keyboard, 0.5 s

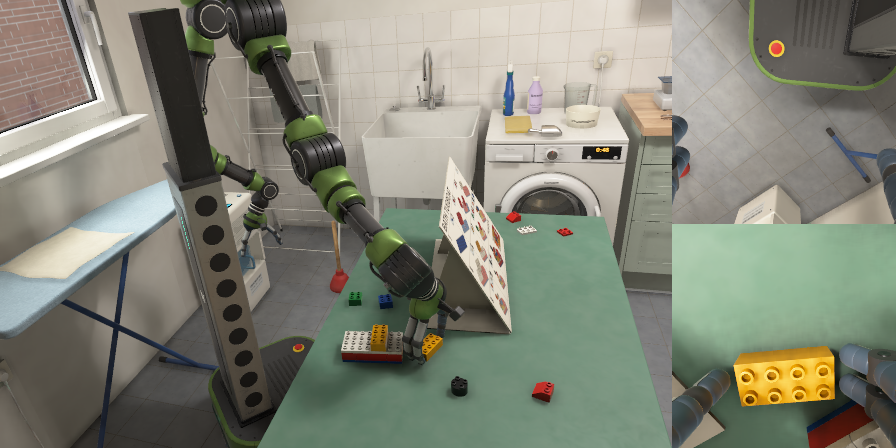R 121 728 849, 0 100 0, -67 0 -74, 76, tips 0 -47 146, 12 46 147, -12 46 147. L -387 905 1692, 4 100 1, -89 4 -46, 126, tips 0 75 145, 12 -74 147, -12 -74 147. Base. Camera 1627, -5 44 89, 99 11 0

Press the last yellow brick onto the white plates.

R> x32 thumb 0 15 -11 index 0 -14 -10 middle 0 -15 -11
